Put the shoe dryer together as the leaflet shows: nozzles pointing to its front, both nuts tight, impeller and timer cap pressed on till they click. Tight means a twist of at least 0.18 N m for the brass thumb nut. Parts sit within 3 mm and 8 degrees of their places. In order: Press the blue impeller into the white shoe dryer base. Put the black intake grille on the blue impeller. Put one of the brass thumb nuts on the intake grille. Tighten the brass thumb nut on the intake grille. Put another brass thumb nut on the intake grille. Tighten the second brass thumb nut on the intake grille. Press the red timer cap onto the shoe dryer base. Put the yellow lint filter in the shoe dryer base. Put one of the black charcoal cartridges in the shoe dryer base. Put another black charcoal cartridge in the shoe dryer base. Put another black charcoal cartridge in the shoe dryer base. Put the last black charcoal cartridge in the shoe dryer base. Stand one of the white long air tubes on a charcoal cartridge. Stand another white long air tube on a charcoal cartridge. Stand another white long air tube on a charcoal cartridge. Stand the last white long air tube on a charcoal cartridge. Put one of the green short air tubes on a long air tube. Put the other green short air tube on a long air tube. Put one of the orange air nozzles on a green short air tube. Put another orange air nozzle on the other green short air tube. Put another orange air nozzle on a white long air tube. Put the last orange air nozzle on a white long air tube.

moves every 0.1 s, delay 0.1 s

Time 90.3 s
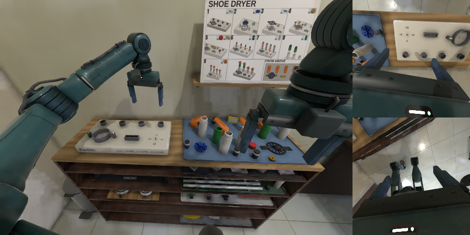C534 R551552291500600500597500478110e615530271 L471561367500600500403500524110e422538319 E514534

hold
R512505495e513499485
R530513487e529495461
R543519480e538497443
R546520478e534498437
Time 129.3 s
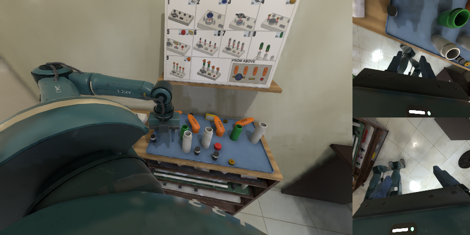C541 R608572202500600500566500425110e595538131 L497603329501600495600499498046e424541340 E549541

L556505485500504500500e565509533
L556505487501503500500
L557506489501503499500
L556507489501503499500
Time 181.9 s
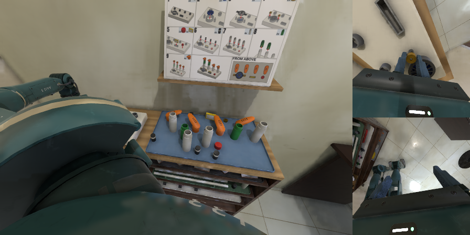C541 R608570202500600500566500425110e595538132 L383611371501600500413500450025e393542298 E549541

hold
hold
L501500501501509499500
L501500501501517499500e500503498
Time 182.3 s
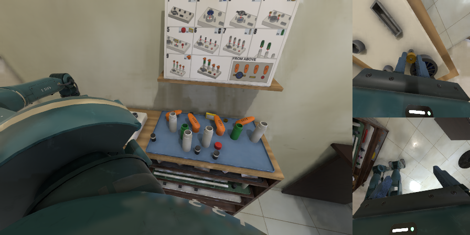C541 R608570202500600500566500425110e595538132 L383611371500600500412500453024e393542298 E549541

L501500501500513500500
L501500501500506500500
hold
hold
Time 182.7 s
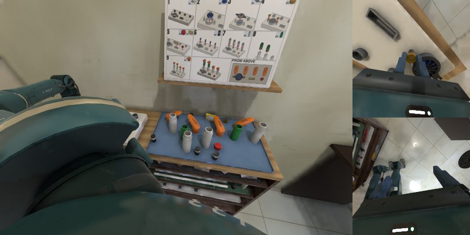C541 R608572202500600500566500425110e595538131 L383612371501600500406501467024e393544298 E549541

L501500501500500500514
L501500501500500500510
hold
hold
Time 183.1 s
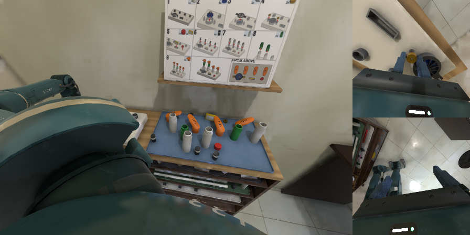C541 R608571202500600500566500425110e595538131 L383612371501600500406501467034e393544298 E549541

L499500499500497500500
L500500499500478500500
L500500500500458500500e500502498
L500500500500447500500
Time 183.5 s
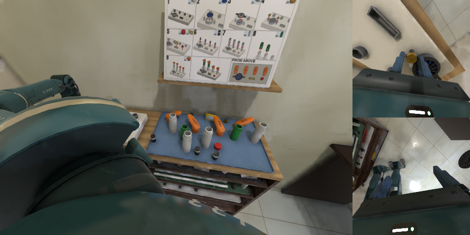C541 R608571202500600500566500425110e595538131 L383612371501600500410501456034e393543298 E549541

L500500500500445500500
L500500500500445500500e500498500
L500500500500445500500
L500500500500445500500e500502499
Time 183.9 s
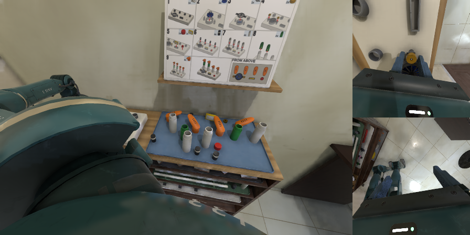C541 R608571202500600500566500425110e595538131 L383612371501600500467501406034e393543298 E549541

Re501504501 L500500500500445500500
L500500500500445500500
L499500500499445500500
L499500498499445500500
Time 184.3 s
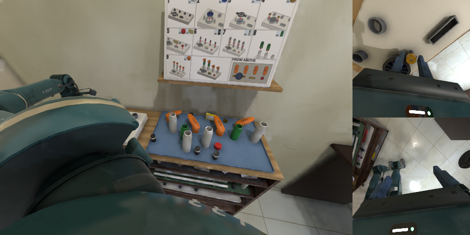C541 R608571202500600500566500425110e595538131 L384611372501600501544501410035e393544297 E549541

L500500500500444500500e500497500
L500500500500445501500
L500500500499445501500e500499501
Re500500500 L500500500500445500500
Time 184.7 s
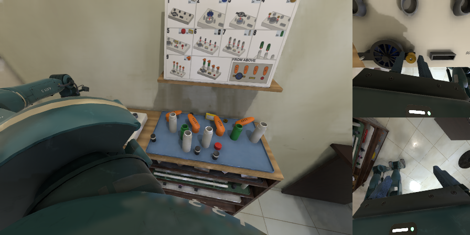C541 R608571202500600500566500425110e595538131 L383612371501600501595499469034e393542298 E549541

L500500500500445500500e500502500
L500500500500445500500
L500501500500449500500
L500500500500467500500
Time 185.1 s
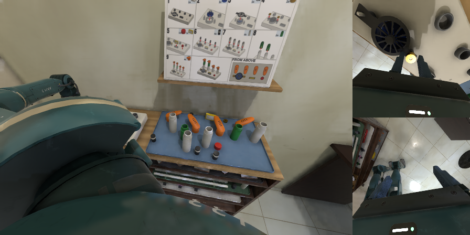C541 R608571202500600500566500425110e595538131 L383612371501600501589499546034e394542298 E549541

L500500500500487500500
L500500500
L500500500500500500480
hold
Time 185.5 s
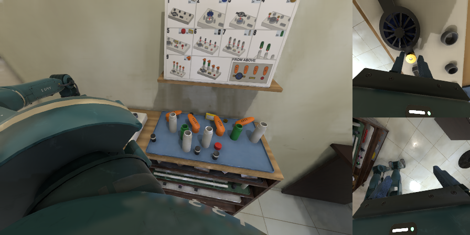C541 R608571202500600500566500425110e595538131 L383612371501600501571499570034e393541298 E549541

hold
hold
L501500501500504500500
L501500501500522500500e500505501
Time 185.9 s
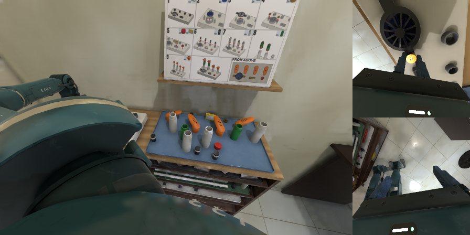C541 R608571202500600500566500425110e595538131 L383612371501600501571499570025e393541298 E549541

L501500501500543500500
L501500501500554499500
Re500499500 L501500501500556499500e500501500
L501500500501556500500
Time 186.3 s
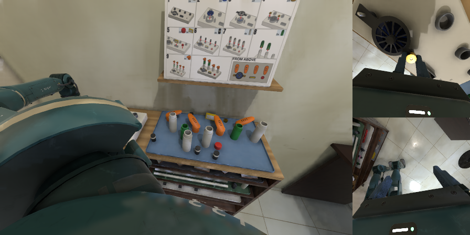C541 R608570202500600500566500425110e595538131 L383611371501600500596499528025e394541298 E549541

L501500500501557499500e500502497
Re499499499 L501500500500555499500
L501500501500556499500
L501501500500556499500
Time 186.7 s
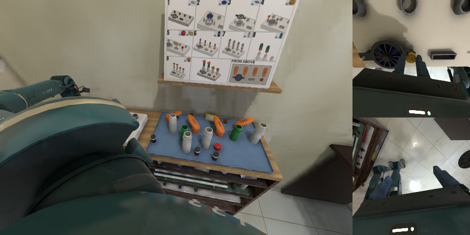C541 R608572202500600500566500425110e595538131 L383613371501600501587500450025e394544298 E549541

L501500500500556499500
L500501500500556500500e500502501
L499500500500555500500
L500500500500557500500
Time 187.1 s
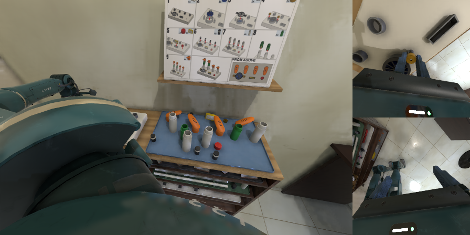C541 R608571202500600500566500425110e595538131 L383611371501600501525501403025e393543298 E549541

L500500500500557500500e500501501
L500501501500555500500
L500501501500552499500
L500501501500534500500
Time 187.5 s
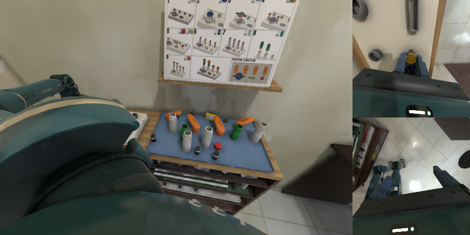C541 R608571202500600500566500425110e595538131 L383612371501600500439501420025e393543298 E549541

L500501501500513500500
hold
hold
L500501501500513500500e500503500
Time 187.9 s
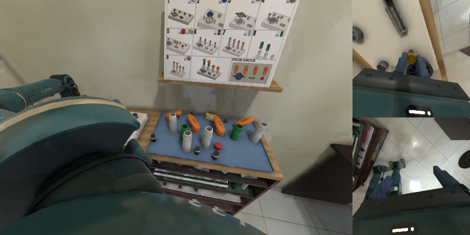C541 R608571202500600500566500425110e595538131 L383612371501600500425501434024e393543298 E549541

L500501501500523500500
L500501501500518500500
hold
hold
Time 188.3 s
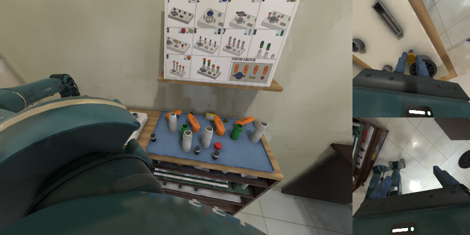C541 R608570202500600500566500425110e595538131 L383611371501600500412501452024e393543298 E549541

L501501502501509499500
L501501502501517499500
L501501502500514500500
L501501501500506500500
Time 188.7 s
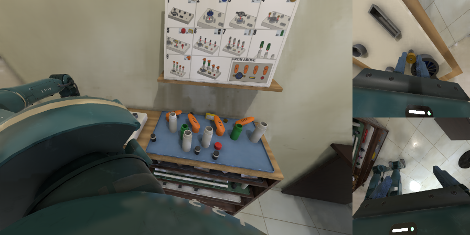C541 R608571202500600500566500425110e595538132 L383611371501600501408501462025e393542298 E549541

hold
hold
hold
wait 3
L501500501500500499515
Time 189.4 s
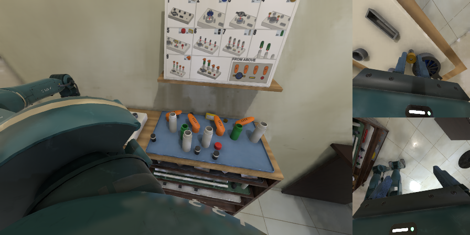C541 R608571202500600500566500425110e595538132 L383611371500600500406501467025e393542298 E549541

L501500501500500499510
hold
hold
L499501500500490500500e500505500
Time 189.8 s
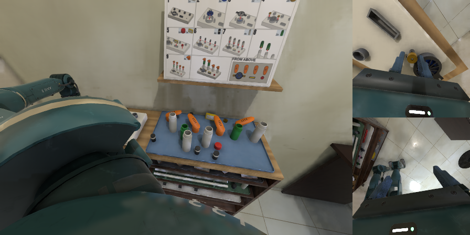C541 R608571202500600500566500425110e595538131 L383611371501600501406501467035e393542298 E549541

L499501500500469500500
L500501499500452500500
L500501499499445500500e500500501
Re500499500 L500501499499445500500
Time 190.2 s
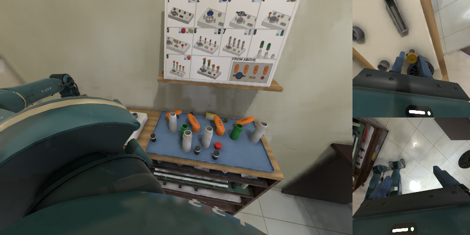C541 R608570202500600500566500425110e595538131 L383611372501600501432501427035e393543297 E549541

L500501499500446500500e500501499
Re499497499 L500500500500445500500
L500500500500445500500
L500500500500445500500
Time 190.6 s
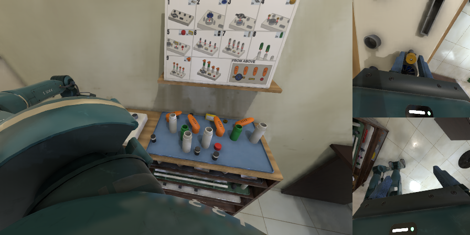C541 R608571202500600500566500425110e595538131 L383612371501600500514500401035e393544297 E549541

L500499500500445500500
L500500500499444500500e501498500
Re500500500 L498500497499444500500
L498501497499445500500
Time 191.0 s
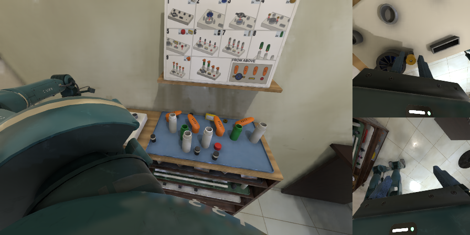C541 R608572202500600500566500425110e595538131 L383613372501600500574499433035e393544298 E549541

L499501499499445500500
L500501500499445500500
L500501500499445501500
L500501500500445501500e500499500
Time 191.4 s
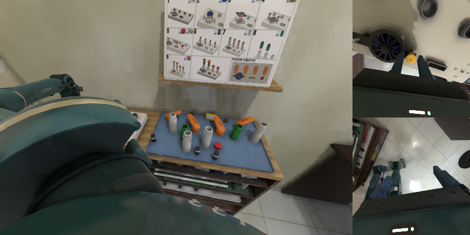C541 R608571202500600500566500425110e595538131 L383612372501600500599499516035e393541298 E549541

L500500500500445500500
L500500499500454500500
L500501499500476500500
L501500500500493500480
